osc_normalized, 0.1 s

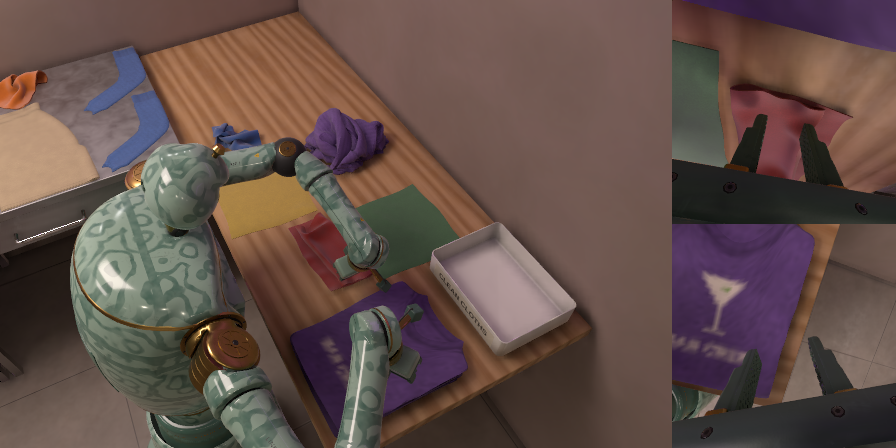R 393 -349 987, 27 0 -96, 49 -86 13, 50. L 472 -1 835, -1 42 -91, -100 -3 0, 35. Base. Camera 106 -721 1984, 27 59 -77, 89 -45 -3

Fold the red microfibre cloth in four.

[0.000, 0.000, 0.000, 0.000, 0.000, 0.000, 0.10, 0.000, 0.001, 0.003, -0.029, 0.002, 0.000, 0.24, 0.000, 0.000, 0.000]
